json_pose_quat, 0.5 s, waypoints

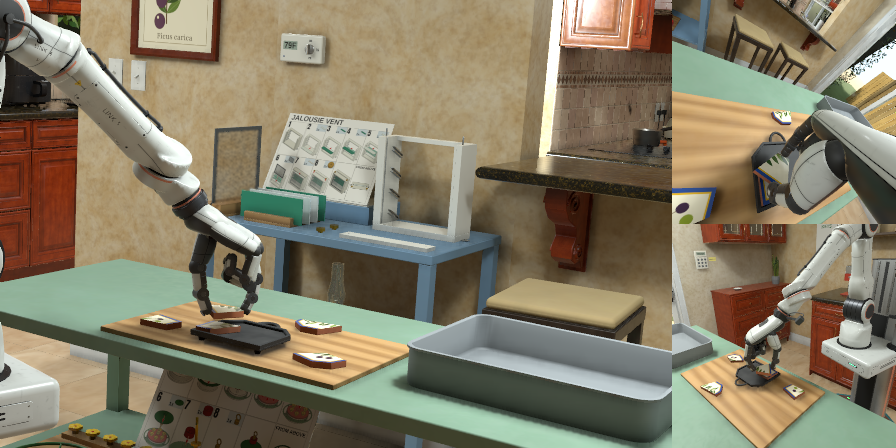R 582 8 73, -1 -1 -100, 92 -39 -1, 32, tips 21 30 176, 22 103 178, 9 64 89, -14 61 80, -31 59 73. Base. Camera -643 -1550 569, 68 71 -17, 73 -68 6
{"arm": {"position": [0.582, 0.008, 0.073], "rotation": [0.001, -0.834, -0.552, 0.007], "gripper": 0.032, "thumb": [0.021, 0.030, 0.176], "index": [0.022, 0.103, 0.178], "middle": [0.009, 0.064, 0.089], "ring": [-0.014, 0.061, 0.080], "little": [-0.031, 0.059, 0.073]}, "base": [0.000, 0.000, 0.000]}

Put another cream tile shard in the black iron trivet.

{"arm": {"position": [0.578, -0.007, 0.074], "rotation": [0.003, -0.754, -0.657, -0.001], "gripper": 0.017, "thumb": [0.023, 0.047, 0.173], "index": [0.024, 0.085, 0.174], "ring": [-0.015, 0.061, 0.080], "little": [-0.030, 0.059, 0.073]}}
